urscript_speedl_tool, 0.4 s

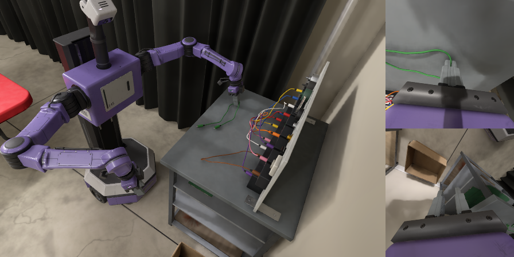R -137 843 470, 29 96 6, -19 0 98, 27. L 329 855 1053, 25 95 -16, 54 0 84, 3. Base. Camera 1674, 6 72 69, 100 -8 0

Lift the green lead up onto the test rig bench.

speedl(in_tool([0.000, 0.000, 0.000, 0.00, 0.00, 0.00]), a=5) # right
rq_move(180) # right
speedl(in_tool([-0.018, 0.050, 0.004, 0.00, 0.00, 0.00]), a=5) # left
rq_move(254) # left
set_base([0.000, 0.000, 0.000])
